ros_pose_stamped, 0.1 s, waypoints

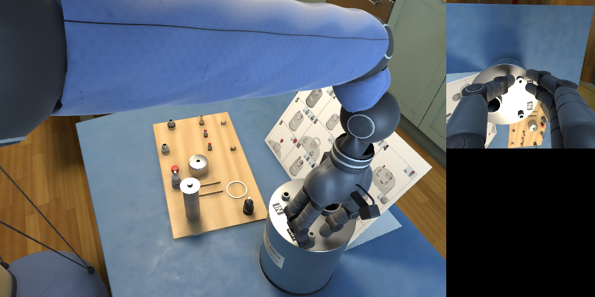R 889 -354 251, -12 -9 -99, -99 -9 13, 20, tips 0 -22 177, 15 20 178, -15 21 178. Base. Camera 651 -658 845, 13 67 -73, 98 -19 0
pose: {position: {x: 0.8886, y: -0.3536, z: 0.2512}, orientation: {x: 0.738, y: -0.670, z: -0.017, w: 0.073}}
gripper: {position: 0.0202}
thumb: {thumb_x: 0.0000, thumb_y: -0.0223, thumb_z: 0.1770}
index: {index_x: 0.0152, index_y: 0.0200, index_z: 0.1778}
middle: {middle_x: -0.0152, middle_y: 0.0207, middle_z: 0.1780}
base: {forward: 0.0000, left: 0.0000, turn_left: 0.000}

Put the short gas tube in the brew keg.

pose: {position: {x: 0.8818, y: -0.3223, z: 0.2783}, orientation: {x: 0.738, y: -0.670, z: -0.020, w: 0.080}}
gripper: {position: 0.0203}
thumb: {thumb_x: 0.0000, thumb_y: -0.0226, thumb_z: 0.1769}
index: {index_x: 0.0152, index_y: 0.0196, index_z: 0.1778}
middle: {middle_x: -0.0152, middle_y: 0.0209, middle_z: 0.1784}
